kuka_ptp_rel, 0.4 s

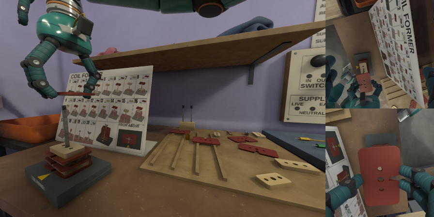R joints 135 12 -70 65 -78 98 114, 438 183 196, -2 1 -100, -87 50 3, 50, tips 0 -32 145, 12 35 146, -12 35 146. L joints 152 72 -89 67 -68 109 -10, 563 292 400, 14 -5 -99, 75 -64 14, 126, tips 0 75 145, 12 -74 147, -12 -74 147. Torso joints 357. Base. Head -3 6. Camera 184 -5 183, 99 -6 -10, -6 -100 0

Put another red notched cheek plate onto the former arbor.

R: PTP_REL {A1 0.83, A2 -2.79, A3 -0.21, A4 -3.79, A5 -0.10, A6 -0.10, A7 -0.74}
R: GRIP(35.1)
